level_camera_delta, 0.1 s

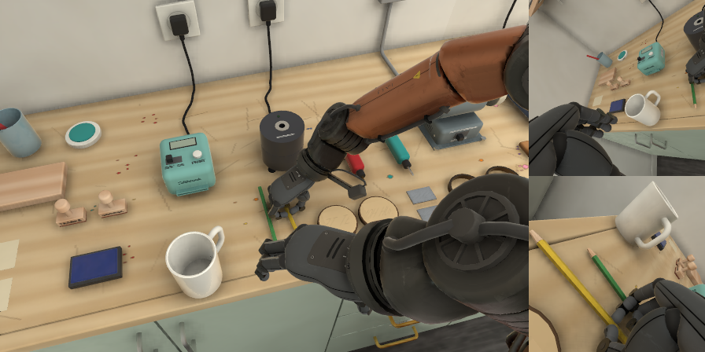R 20 650 402, 0 100 0, -94 0 -33, 0, tips 15 30 90, 16 46 91, 6 36 57, -8 34 51. L 40 376 154, 0 100 0, 85 0 -53, 81, tips 13 10 103, 18 -89 104, 3 -89 105, -11 -90 102. Camera 647, -3 79 61, 100 4 0

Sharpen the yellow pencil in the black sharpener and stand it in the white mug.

R501502500500500500501t501503499i500497499r500498499 L500500500
